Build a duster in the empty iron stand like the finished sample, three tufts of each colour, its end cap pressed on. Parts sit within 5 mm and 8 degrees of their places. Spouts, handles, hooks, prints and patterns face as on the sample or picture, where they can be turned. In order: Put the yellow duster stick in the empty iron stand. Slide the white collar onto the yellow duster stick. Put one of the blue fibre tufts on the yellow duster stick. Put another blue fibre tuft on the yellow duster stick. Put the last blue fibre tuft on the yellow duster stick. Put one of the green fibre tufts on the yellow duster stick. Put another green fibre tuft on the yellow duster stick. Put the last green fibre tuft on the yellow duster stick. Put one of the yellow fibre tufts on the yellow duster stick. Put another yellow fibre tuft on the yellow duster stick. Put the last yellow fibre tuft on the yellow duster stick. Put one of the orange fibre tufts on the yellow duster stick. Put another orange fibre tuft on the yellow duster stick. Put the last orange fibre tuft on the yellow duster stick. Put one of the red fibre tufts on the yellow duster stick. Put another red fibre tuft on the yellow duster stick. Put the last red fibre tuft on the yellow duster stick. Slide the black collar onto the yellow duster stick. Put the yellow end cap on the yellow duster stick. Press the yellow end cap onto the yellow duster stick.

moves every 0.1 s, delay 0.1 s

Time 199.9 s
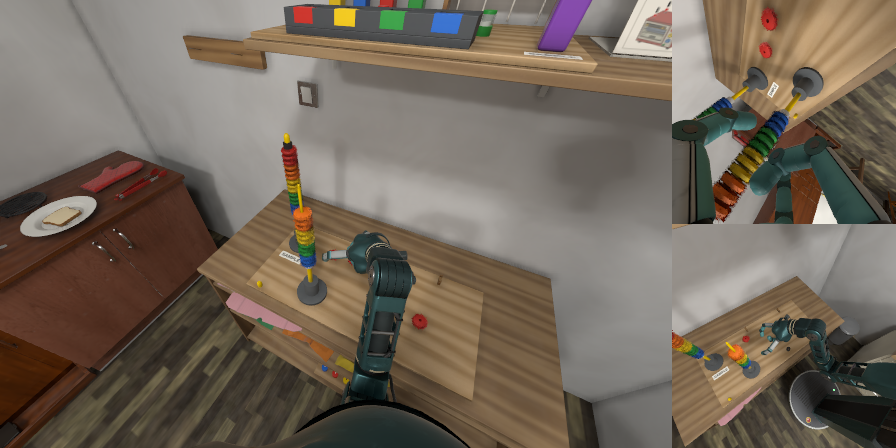C544 R510635354458578546452525416064t500457644i481489599m452528653e513644273 E523545

R538537490499512499500
R538536489500512499500
R539536489500513500500
R539536489499513500500
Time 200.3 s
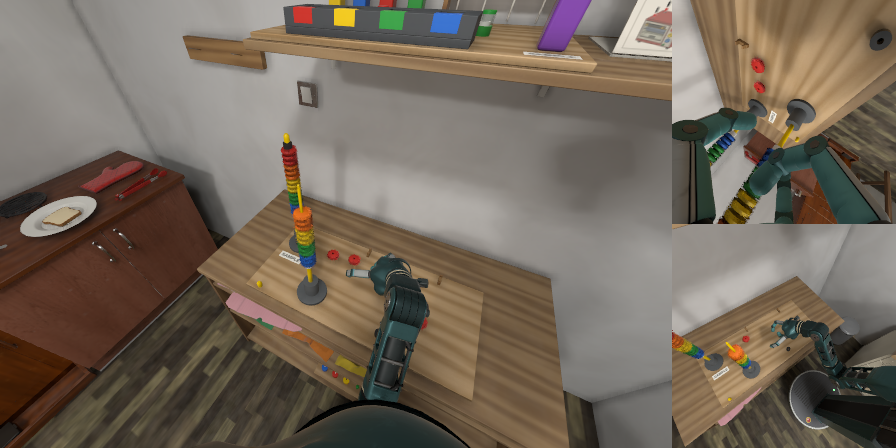C544 R526651349468579552438524425064t500457644i481489599m452528653e512648259 E523545

R539535489499513500500
R539535488500513500500
R540535488500513500500
R540535488500513500500
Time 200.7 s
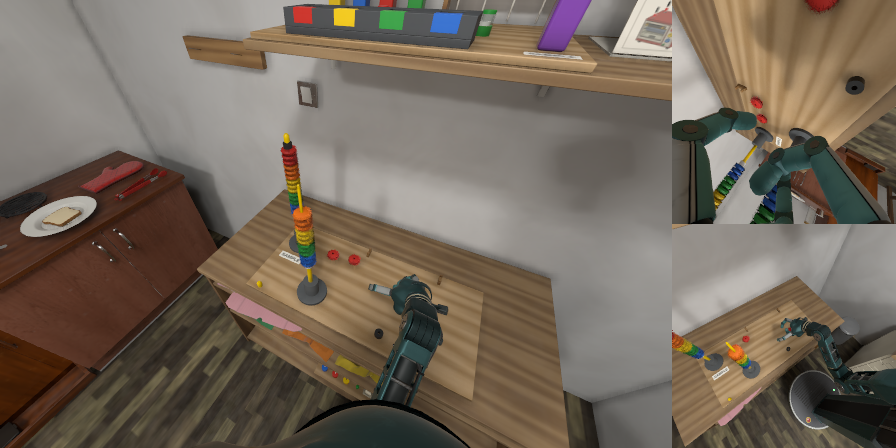C544 R543665345477579557425523438064t500457644i481489599m452528653e510649250 E523545

R540534489501514500500
R540534489501514499500
R539535490501513499500
R534534491501511499500
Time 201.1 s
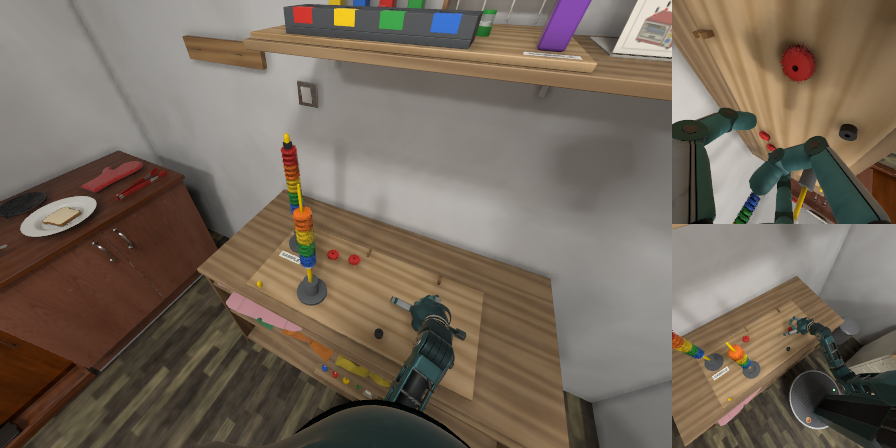C544 R560680340488578561415523453064t500457644i481489599m452528653e509649247 E523545

R528532492501509499500
R518526494500506499500
R510519497500504499500
R504510499
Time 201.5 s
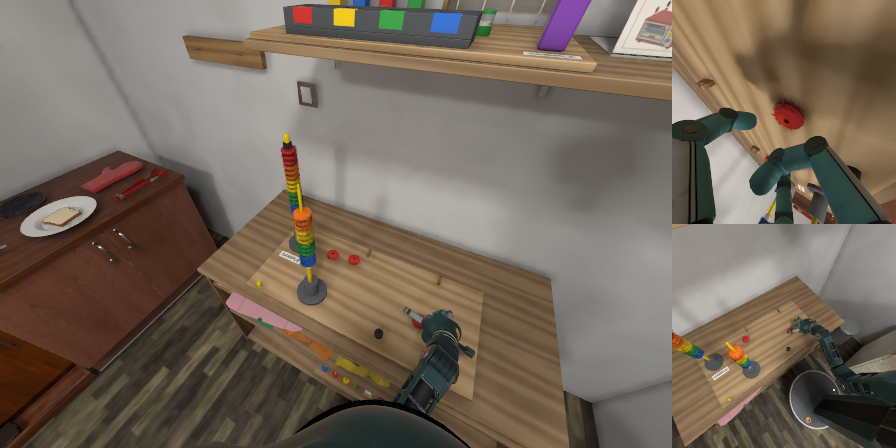C544 R570692337495578563410524463064t500457644i481489599m452528653e510649248 E523545

hold
hold
hold
R500505500
R500510500
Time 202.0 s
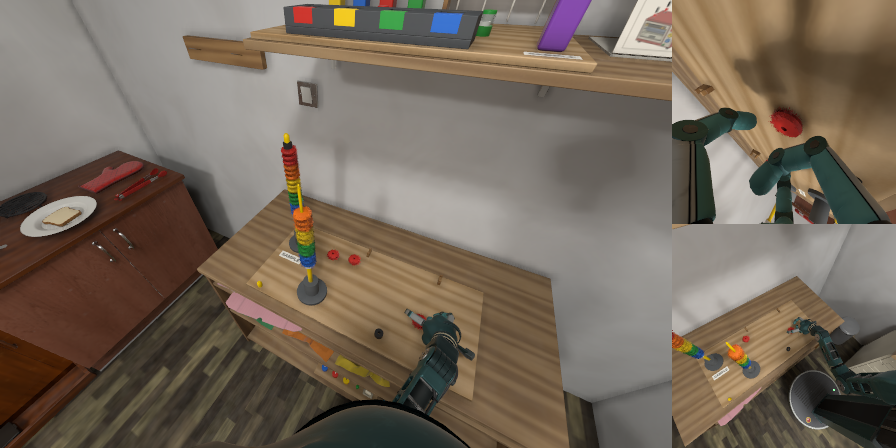C544 R571694337497578563410525464064t500457644i481489599m452528653e510649248 E523545

R500515500
R500517500
R499515500
R499511499
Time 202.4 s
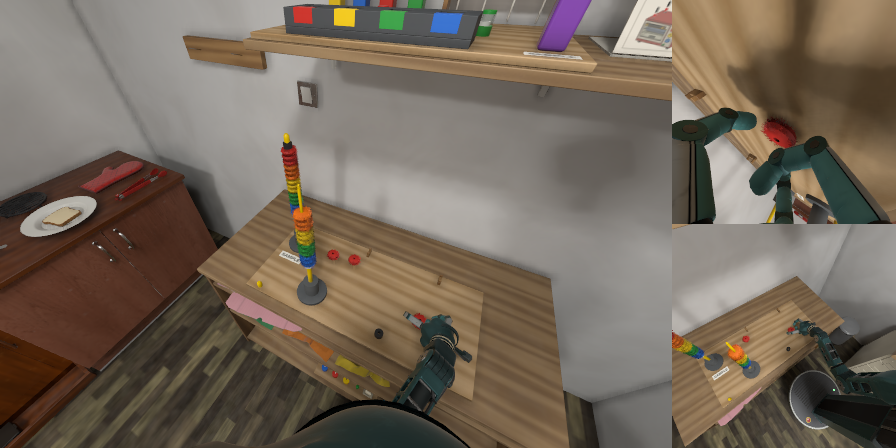C544 R571699337496578563410525464064t500457644i481489599m452528653e511649248 E523545

R500506499
hold
hold
R500500500
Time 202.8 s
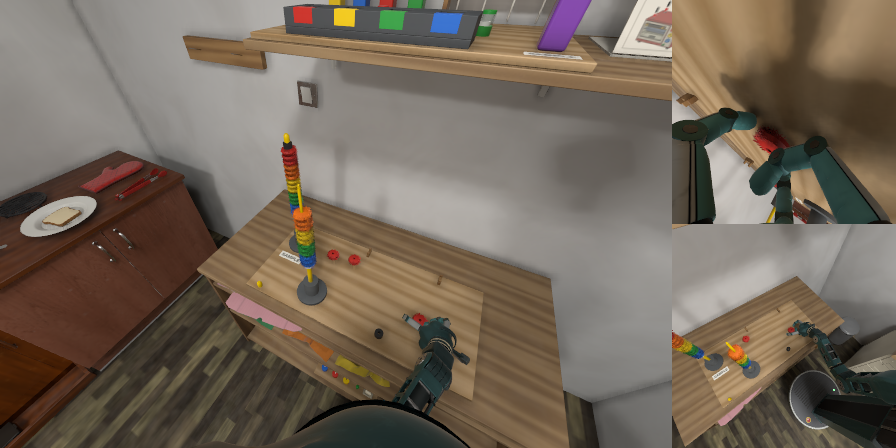C544 R571703337496578563410525464064t500457644i481489599m452528653e511649249 E523545

Rt500506499m508495500
Rt500511499
Rt500511499m508495500
Rt500508498m507496500
Rm507496500
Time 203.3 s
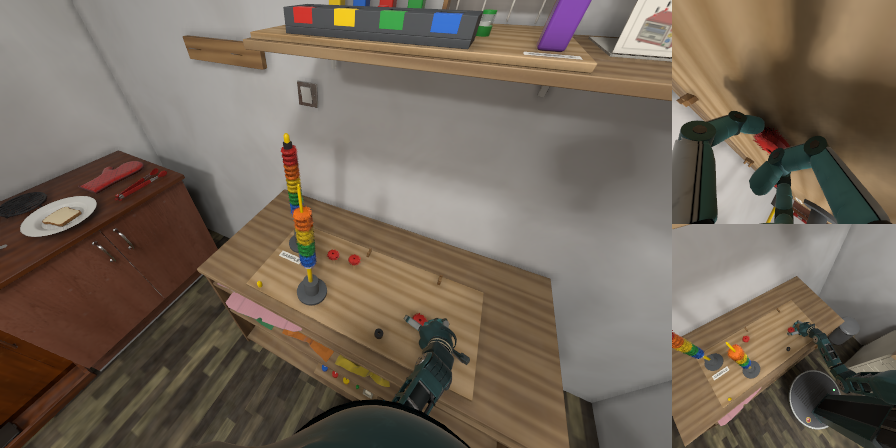C544 R571703337497578563410525464051t500467643i481489599m460523653e511649249 E523545

Rt500503499m507496500
Rt500503498m507496499
hold
Rt500504498
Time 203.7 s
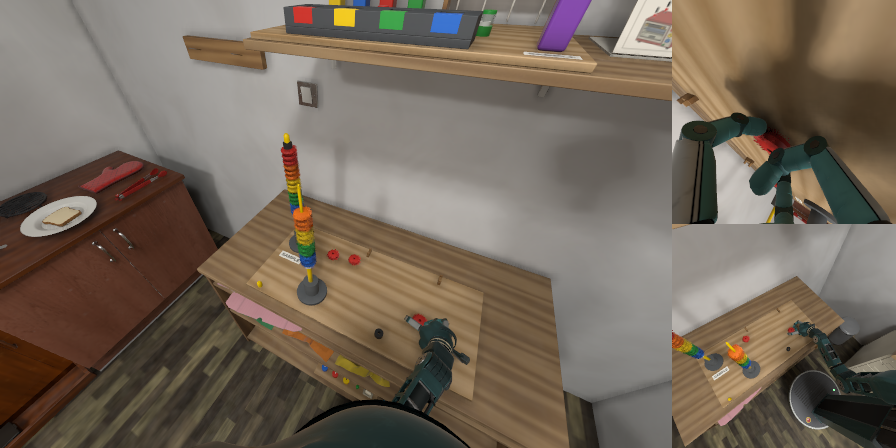C544 R571702337496578563410525464048t500469642i481489599m462522653e511649249 E523545

Rt500505498
Rt500506498
Rt500507498
hold
R499499501
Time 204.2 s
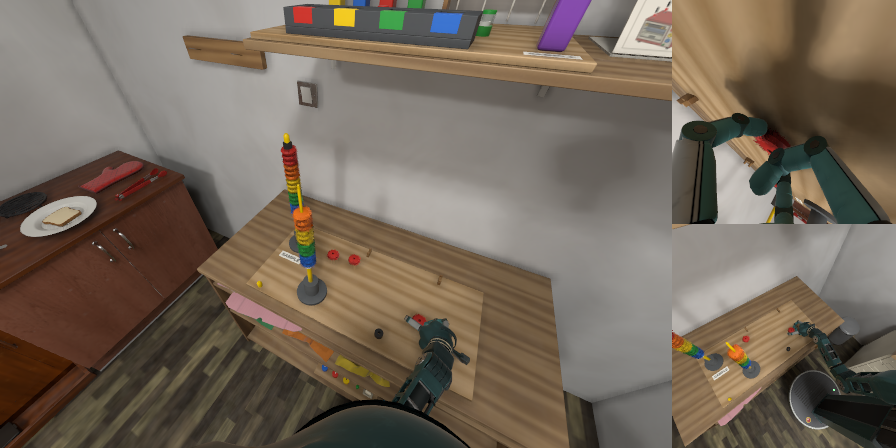C544 R571703337496578563410525464047t500470642i481489599m461523653e511649249 E523545

R498491502500499500500
R496482504500498500500
R490470507500495501500
R483461510499492501500
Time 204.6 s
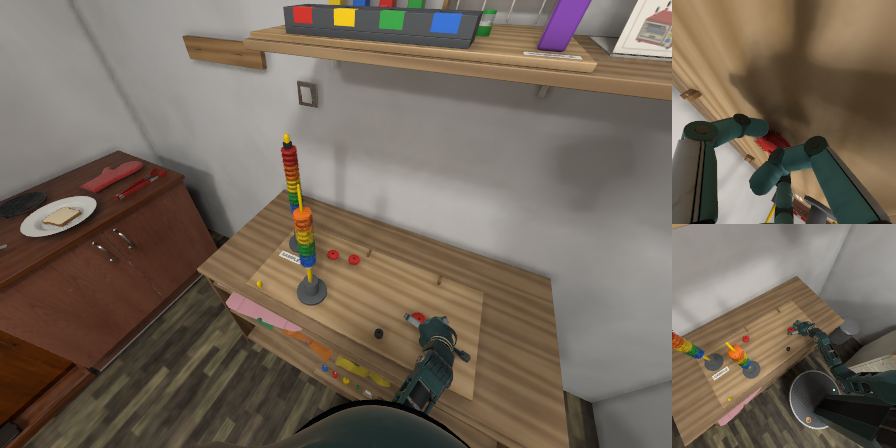C544 R570699338496578563410525463047t500471642i481489599m460523653e511649248 E523545

R477455513499490501500
R474453514499488501500
R471453513500487501500
R470454512500487501500
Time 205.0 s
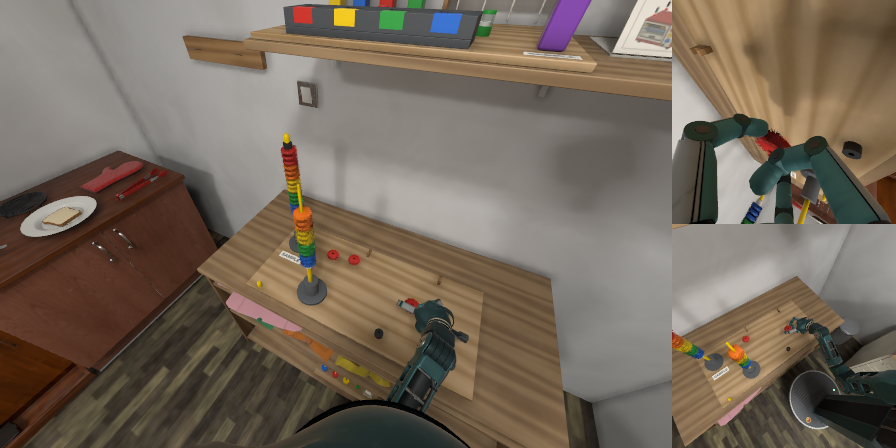C544 R561681342487579560416523451047t500471642i481489599m460523653e511649249 E523545

R469454512500487501500
R468454511500486501500
R468455511501486501500
R468455511501486501500
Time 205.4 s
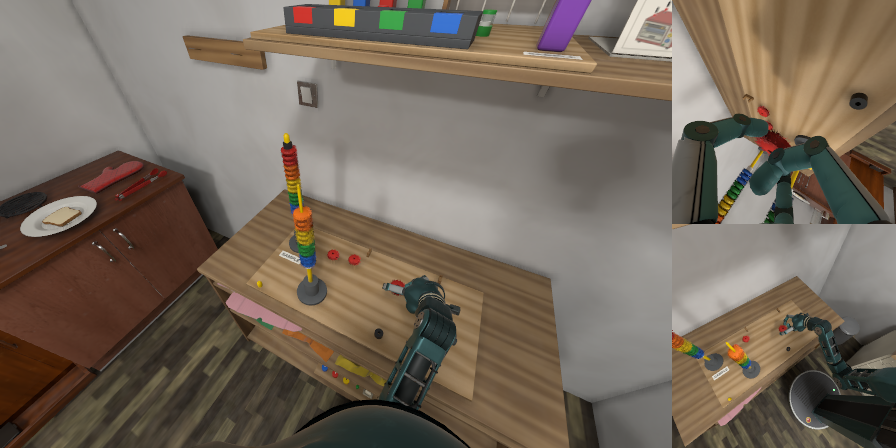C544 R548662347475578557426523436047t500471642i481489599m460523653e514648255 E523545

R469454512501486502500
R470454513501486502500
R471454514501487502500
R471454515502487502500
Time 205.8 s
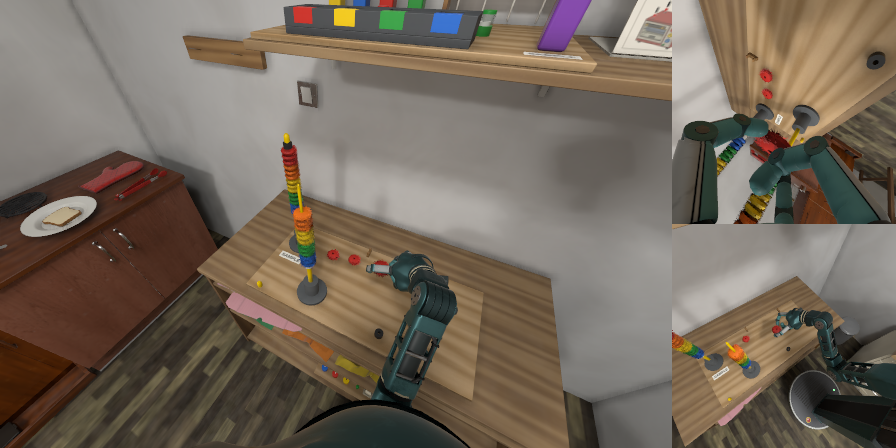C544 R534643352463577552440523423047t500471642i481489599m460523653e519645266 E523545

R472453514502487501500
R473452514501487501500
R474451513501487501500
R474452512501488501500
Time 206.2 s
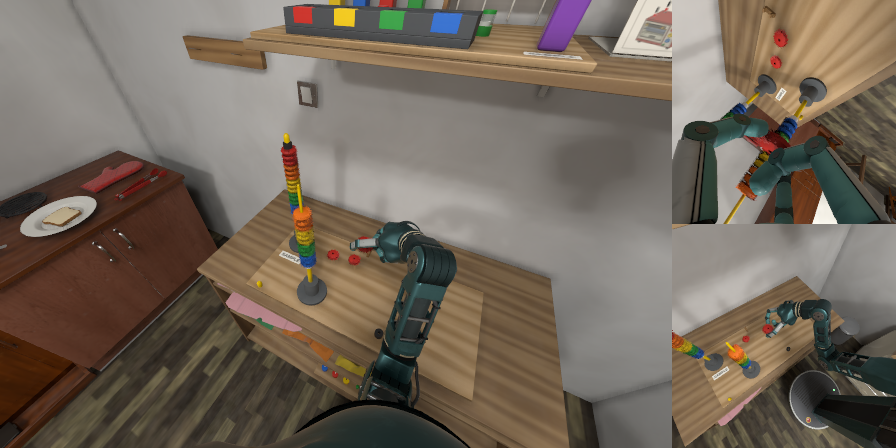C544 R522623358453576545455524414047t500471642i481489599m460523653e524637282 E523545

R473451511501488501500
R473451511501488501500
R472452510501488500500
R470452509500488499500
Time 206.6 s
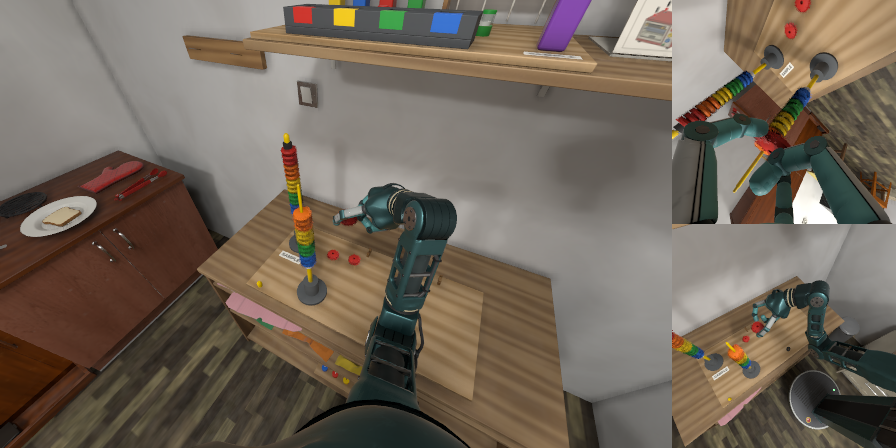C544 R511603362445575537471525408047t500471642i481489599m460523653e527624299 E523545

R467454508500488499500
R464458509500488499500
R462468510500488498500
R462478511500489498500
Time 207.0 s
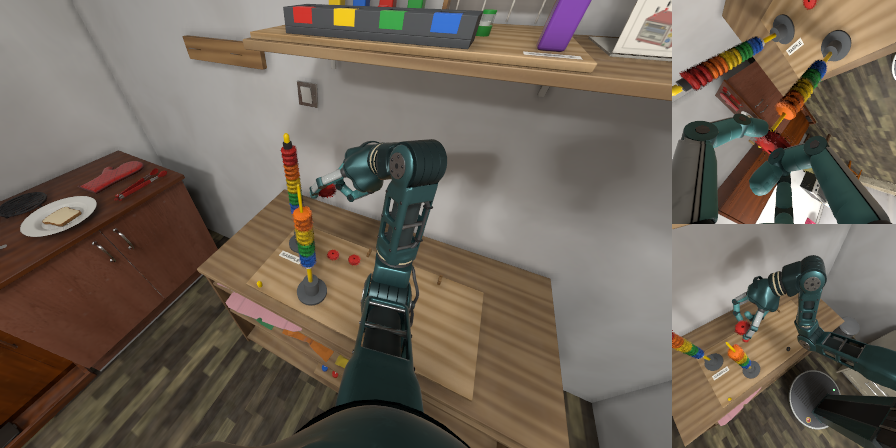C544 R497584366441576527488525404047t500471642i481489599m460523653e524607314 E523545

R470492509500492498500
R480503507500496499500
R491505504500498499500
hold
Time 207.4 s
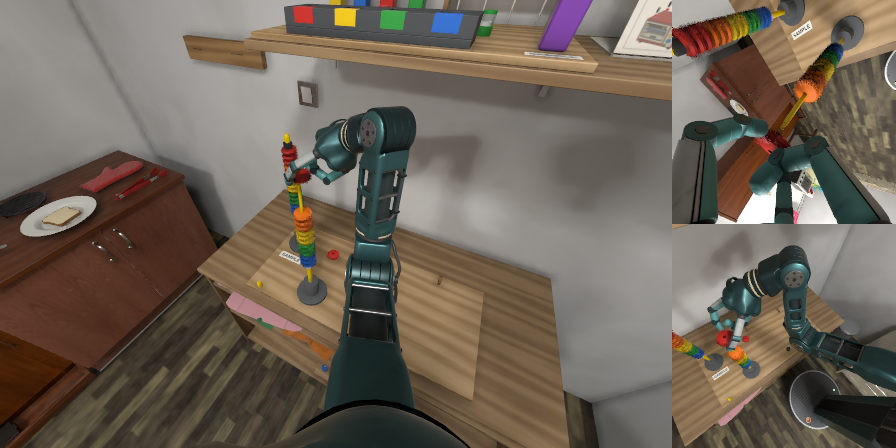C544 R484579370440578519500525403047t500471642i481489599m460523653e516601319 E523545

hold
hold
R500504500
R500508501
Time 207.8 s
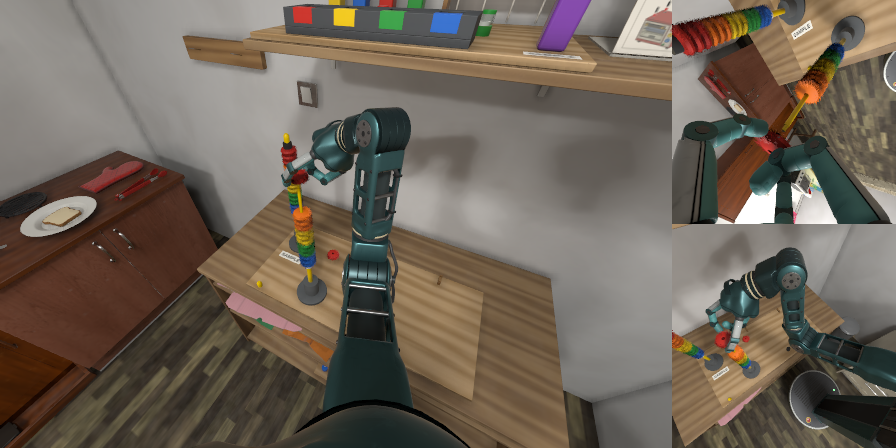C544 R483580370440578519501525403047t500471642i481489599m460523653e515601319 E523545

R500510501
R500510501
R500509500
R500508500
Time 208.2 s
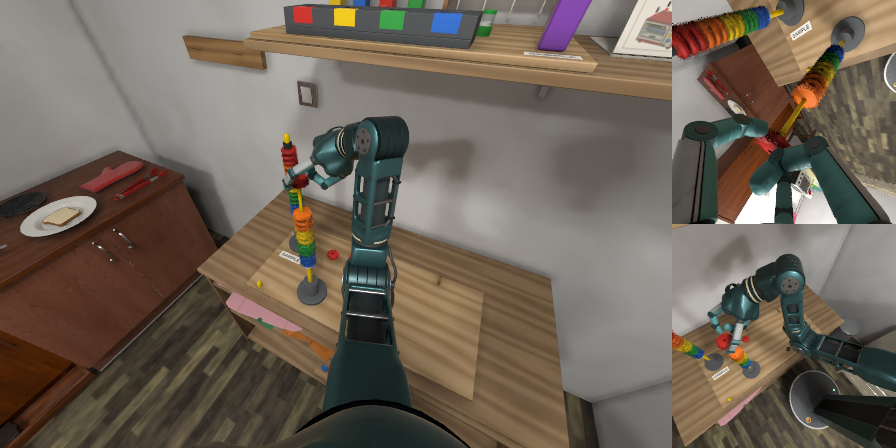C544 R484583370440578519501524403047t500471642i481489599m460523653e515604318 E523545

R500508500
R500507500
R500504500
hold
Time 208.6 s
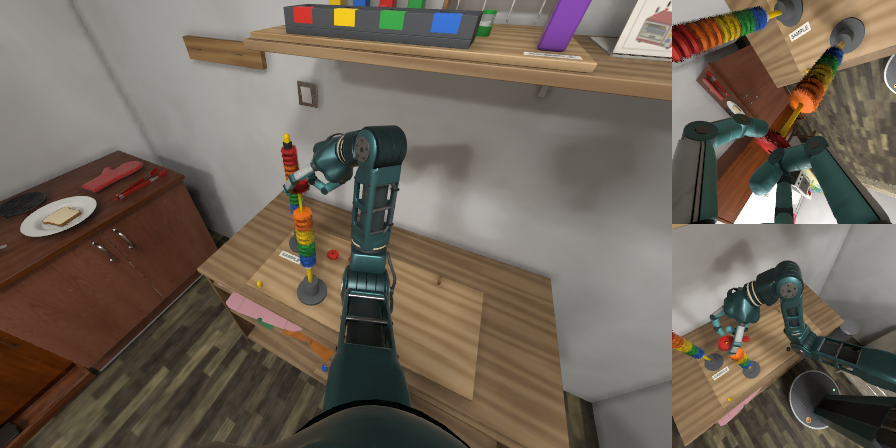C544 R483587370440578519501525403047t500471642i481489599m460523653e515607316 E523545

hold
R500506499500502500500
R500514499500504500500
R500522498500506500500
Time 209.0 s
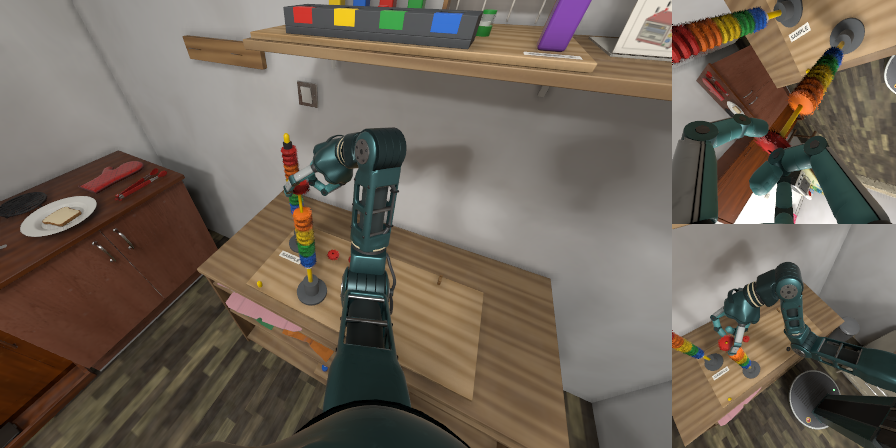C544 R484588370441578520500525403047t500471642i481489599m460523653e514608315 E523545

R500527498500508500500
R499529498500509500500
R499526499500508500500
R500519499500505500500
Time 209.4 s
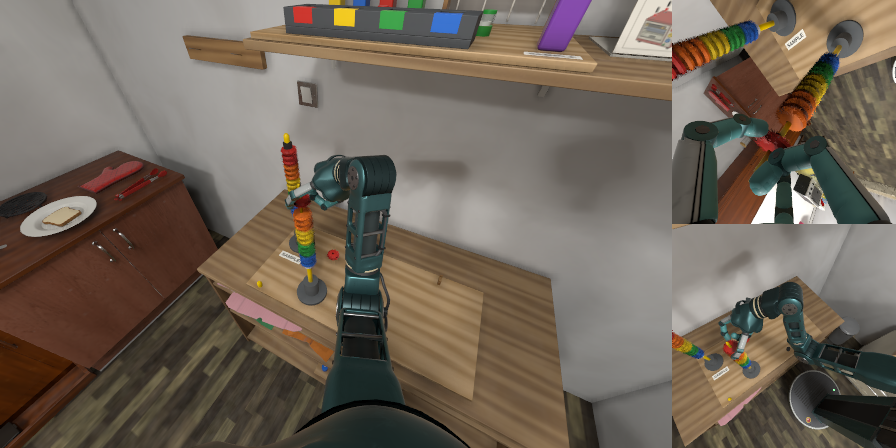C544 R483598370443578526490525404047t500471642i481489599m460523653e512617309 E523545

R500512499500503500500
R500506499500502500500
R500502500
hold
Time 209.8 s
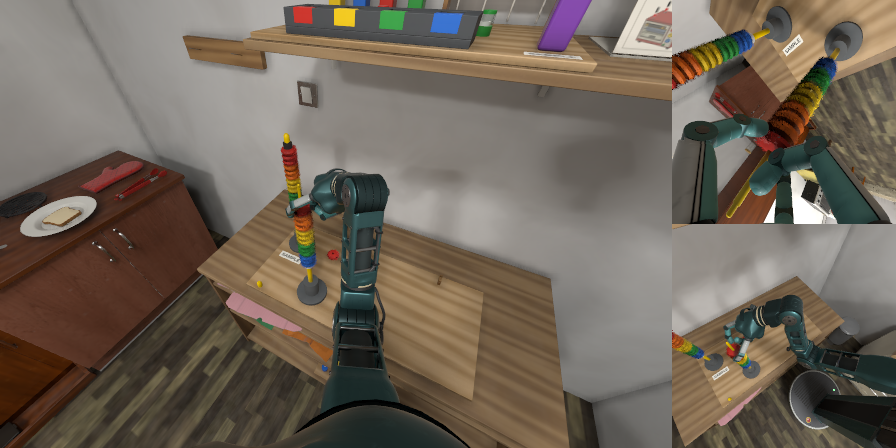C544 R483604369444578529484525404047t500471642i481489599m460523653e510622305 E523545

hold
Rt500486505m491505500
hold
Rt500486505
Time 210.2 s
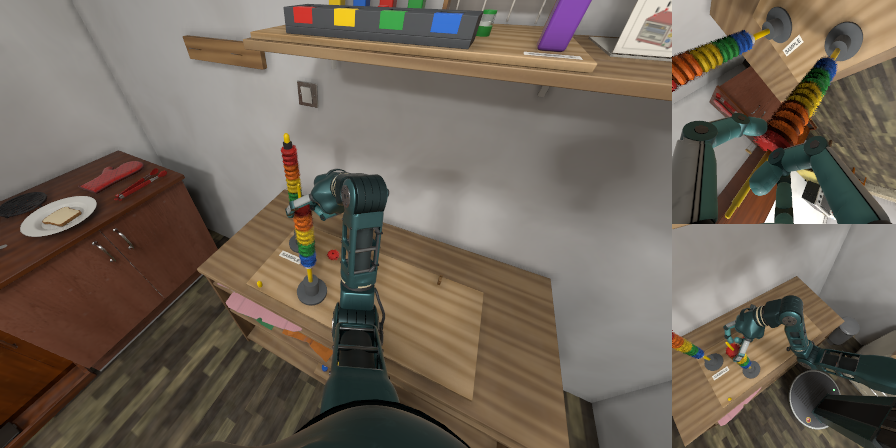C544 R483604370444578529484525404053t500466644i481489599m458524653e510622305 E523545

Rt500490501m494504499
Rt500495500m498501499
Rt500499500
Rt500502499m501499500
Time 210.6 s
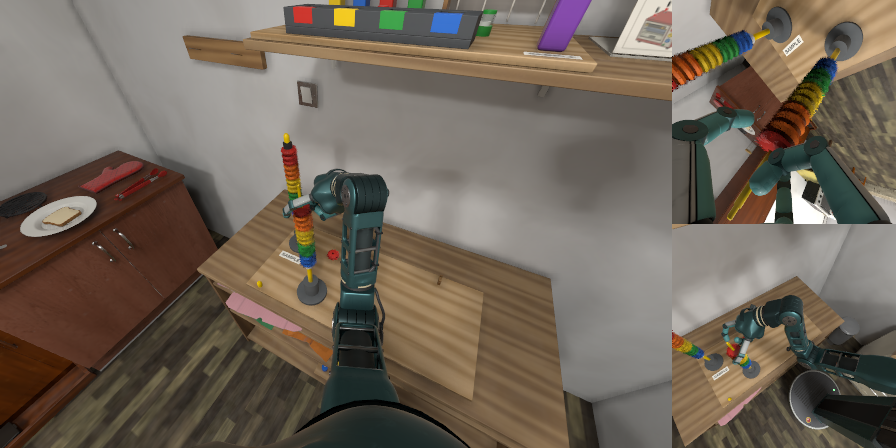C544 R483604370444578529484525404067t500453647i481489599m451529652e510622305 E523545

Rt500501499
hold
Rt500500499
Rt500501499
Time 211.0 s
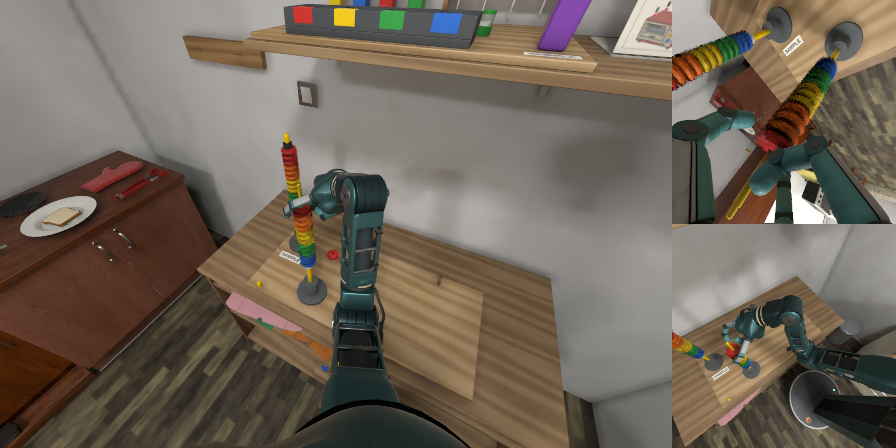C544 R483604370444578529484525404065t500455646i481489599m452528652e510622305 E523545

hold
Rt500501499
Rt500501499
hold
R501500499
R508501495
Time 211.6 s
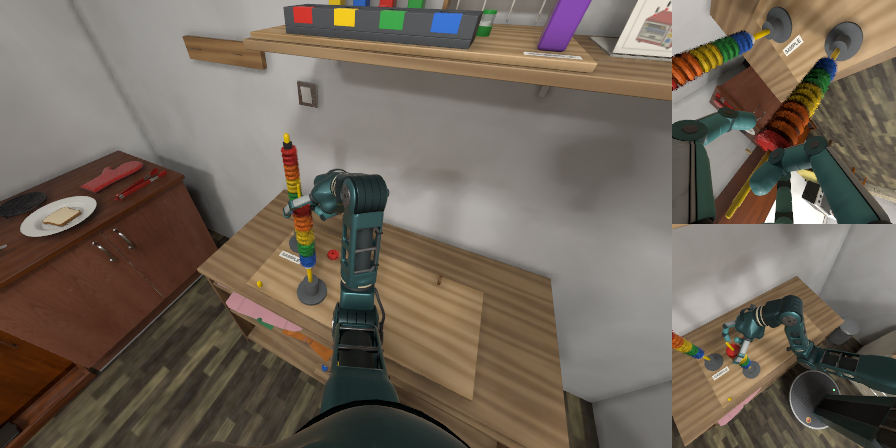C544 R483604370444578529484525404064t500457644i481489599m452528652e510622305 E523545

R516504489
R527512485500501499500
R534521484500502499500
R536533491501504499500
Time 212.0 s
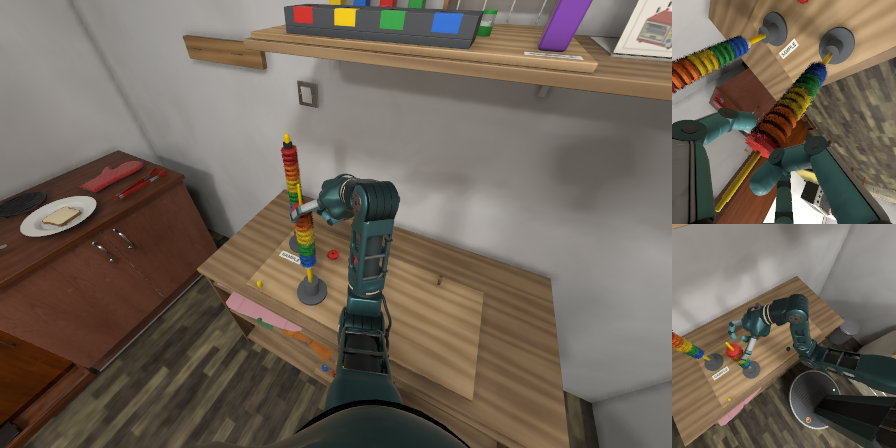C544 R490606366445578530484525405064t500457644i481489599m452528652e514625302 E523545

R532542502501506500500
R525547514501509501500
R518548524501511501500
R511547530501512501500
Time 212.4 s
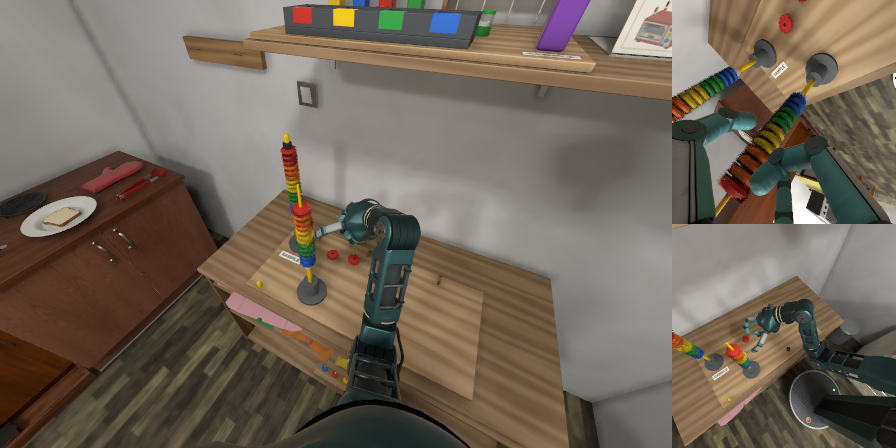C544 R503622366447577535476526407064t500457644i481489599m452528652e518634290 E523545

R507546534501512501500
R503545536501513501500
R500545536500513500500
R497545535500513499500
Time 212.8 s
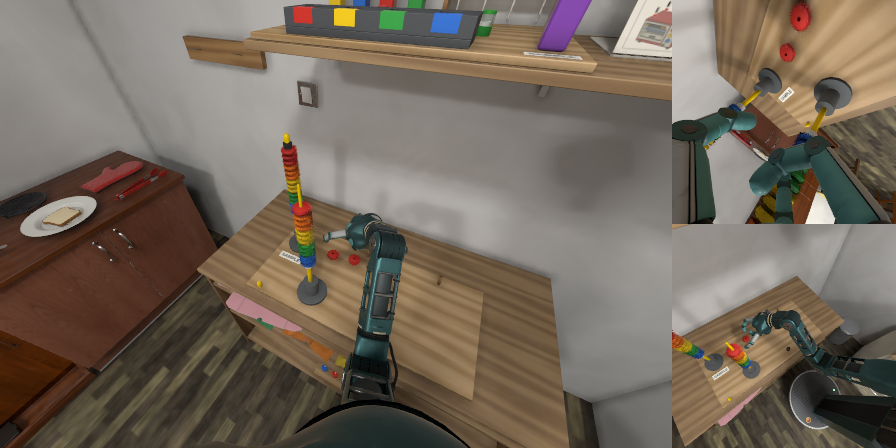C544 R507642380453576544460526412064t500457644i481489599m452528653e515638284 E523545

R495545535500513499500
R493546535500513498500
R490545534500512498500
R488542532500511499500
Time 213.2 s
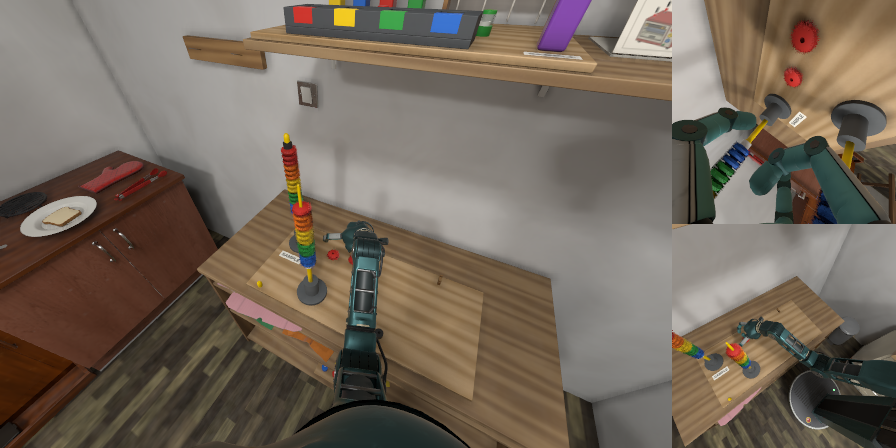C544 R506661394462577551445525421064t500457644i481489599m452528653e511637287 E523545

R487536529500509500500
R489527522500507500500
R491517516500505500500
R495507509
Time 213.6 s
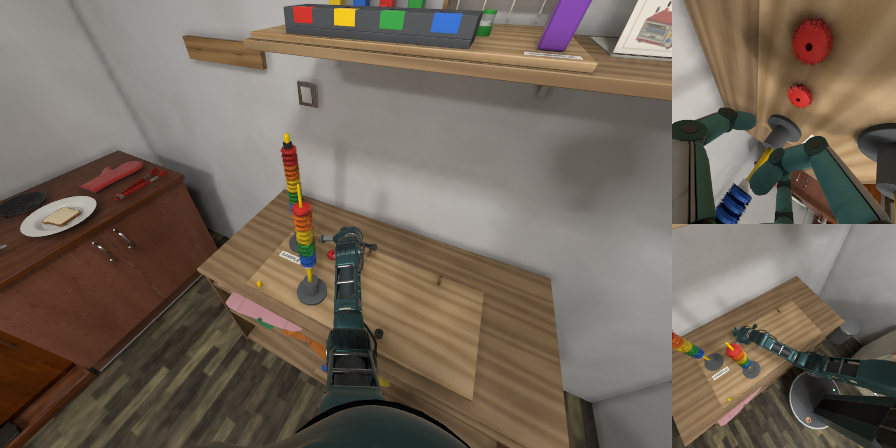C544 R502677405469578554435524428064t500457644i481489599m452528653e507631295 E523545

R498501503
R500500500500501500500
R500499500
hold
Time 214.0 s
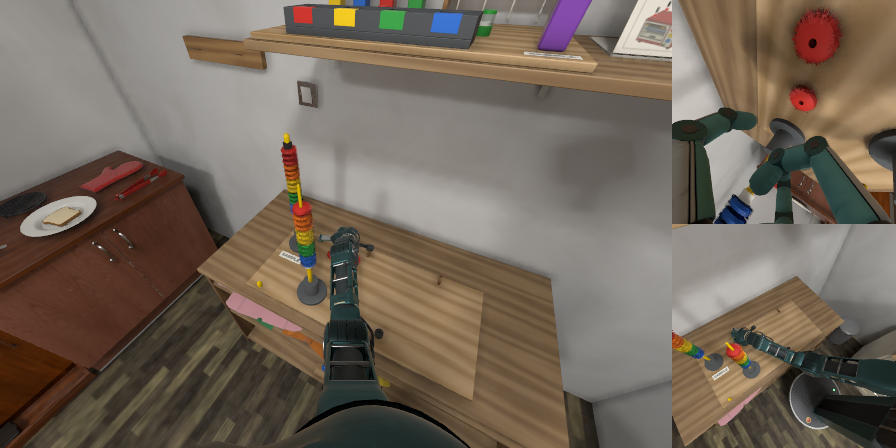C544 R501679408470578555433525430064t500457644i481489599m452528653e506629298 E523545

R499500500
R500505500e500505500
R500513500e500513500
R500521500e500520500
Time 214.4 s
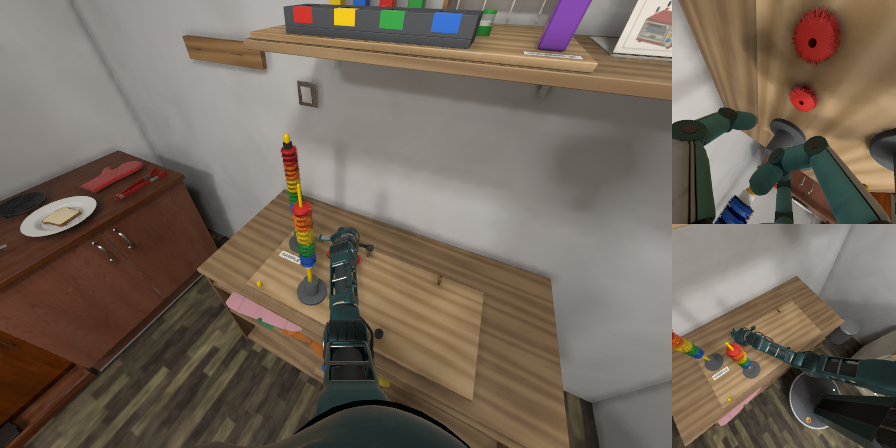C544 R501679408471578555433525430064t500457644i481489599m452528653e505629298 E523545

R500525500e500522500
R500526500e500522500
R500522500e500522500
R500515500e500522499
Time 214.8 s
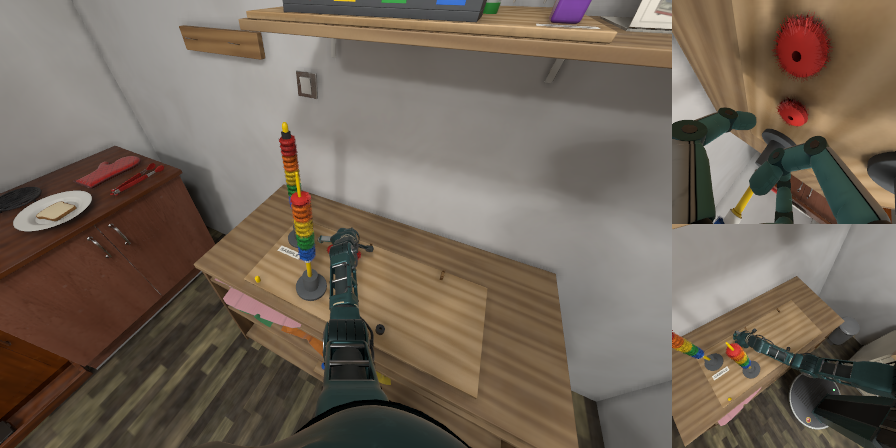C544 R501681408471578555433524430064t500457644i481489599m452528653e505629298 E523545

hold
R500501500
hold
hold
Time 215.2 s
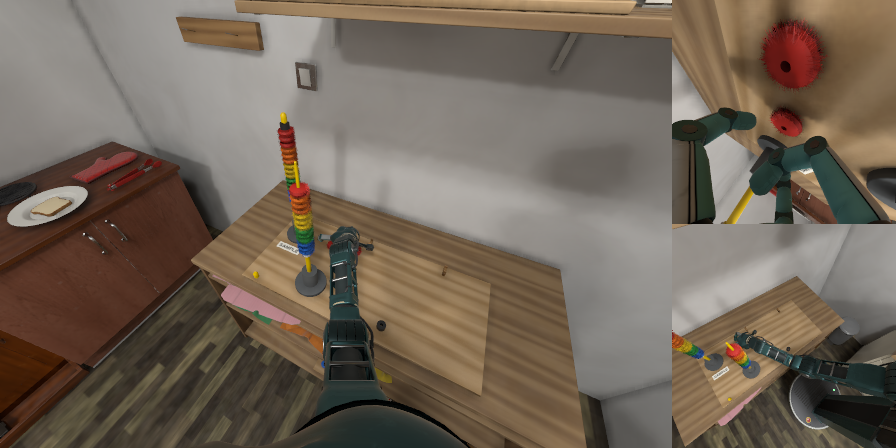C544 R501679408471578555433525430064t500457644i481489599m452528653e505629298 E523545

hold
R500506500
R500511500
R500515500
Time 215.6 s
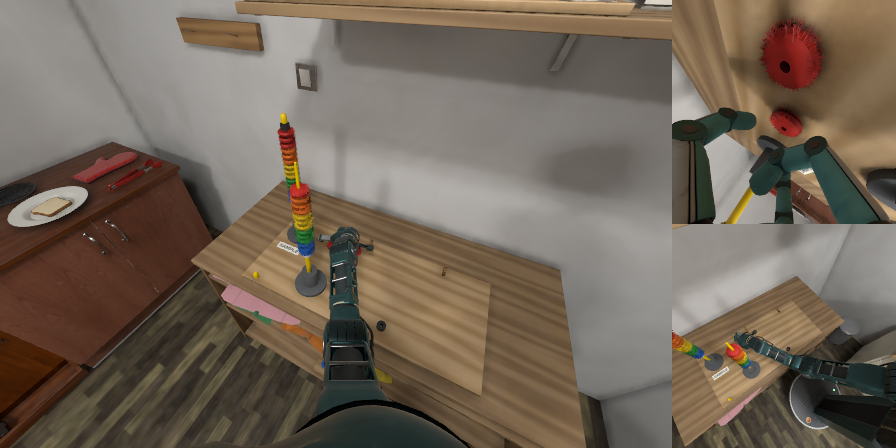C544 R501680408471578555433525430064t500457644i481489599m452528653e505629298 E523545

R501517500
R501516500
R500512500
R500506500
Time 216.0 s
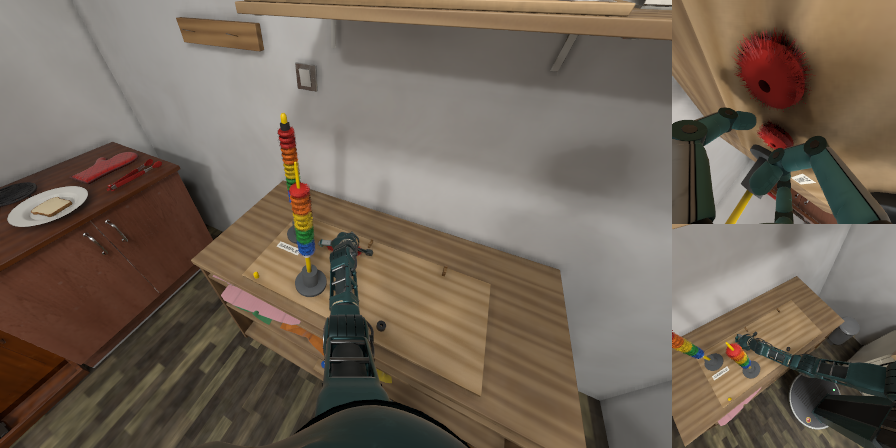C544 R501687408471578555433524430064t500457644i481489599m452528653e506627300 E523545

hold
hold
Rt500507499m508495500
Rt500511499
Rt500511499m508495500
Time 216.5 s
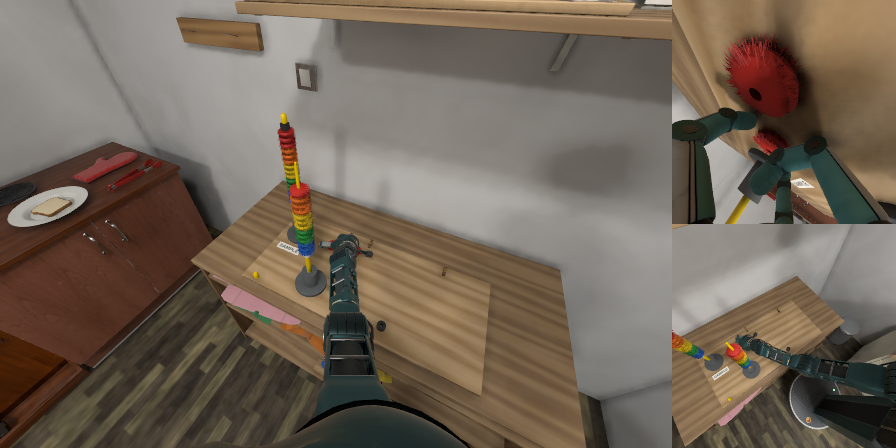C544 R501688408471578555433525430062t500458644i481489599m453527653e506626301 E523545

Rt500508498m507496500
Rt500507498m506496500
Rt500506498m506496500
Rt500506498m507496500
